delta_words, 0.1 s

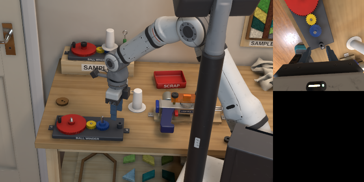R -31 1016 1313, 0 100 0, 30 0 95, 50. Camera 1111, 2 57 82, 100 -4 0

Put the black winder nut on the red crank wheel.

R right 56 near 4 ccw 1 open 1
